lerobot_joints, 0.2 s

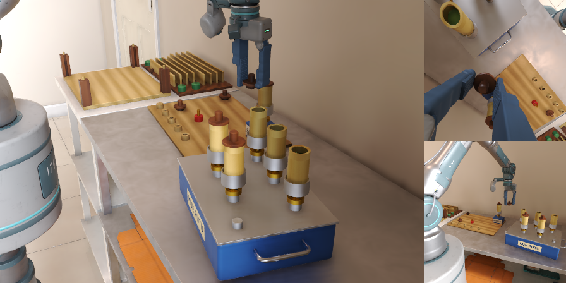R joints 0 35 88 1 57 -45, 638 8 228, 1 1 -100, -71 71 0, 40. Torso joints 209. Base. Camera 456 -1042 572, 9 90 -43, 99 -10 -1
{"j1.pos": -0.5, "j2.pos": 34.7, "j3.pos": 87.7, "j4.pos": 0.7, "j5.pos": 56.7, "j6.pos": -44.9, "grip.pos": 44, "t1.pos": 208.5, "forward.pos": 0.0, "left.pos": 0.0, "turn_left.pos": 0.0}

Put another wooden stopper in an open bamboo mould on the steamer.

{"j1.pos": 5.1, "j2.pos": 34.3, "j3.pos": 86.6, "j4.pos": -0.3, "j5.pos": 58.0, "j6.pos": -50.0, "grip.pos": 33, "t1.pos": 208.5, "forward.pos": 0.1, "left.pos": 0.1, "turn_left.pos": 0.0}
